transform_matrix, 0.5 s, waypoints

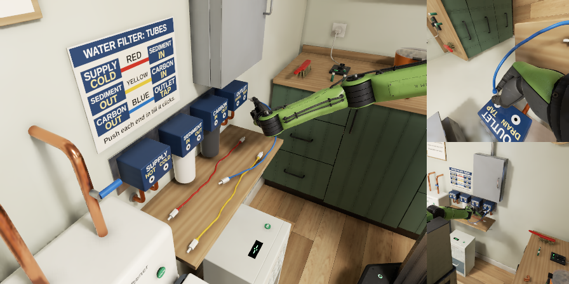R 119 -827 180, -45 -84 30, -45 -8 -89, 3, tips 15 34 124, 16 58 126, 7 45 63, -10 43 56. Base. Camera 996 -258 701, -61 -55 -57, -67 74 -1
matrix: -0.770 -0.452 -0.451 0.119 0.538 -0.078 -0.839 -0.827 0.344 -0.888 0.303 0.180; gripper: 0.003; thumb: 0.015 0.034 0.124; index: 0.016 0.058 0.126; middle: 0.007 0.045 0.063; ring: -0.010 0.043 0.056
base: 0.000 0.000 0.000

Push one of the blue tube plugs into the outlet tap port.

matrix: -0.772 -0.449 -0.449 0.120 0.535 -0.079 -0.841 -0.828 0.343 -0.890 0.302 0.180; gripper: 0.000; thumb: 0.017 0.051 0.118; index: 0.019 0.042 0.120; ring: -0.010 0.044 0.056
base: 0.000 0.000 0.001
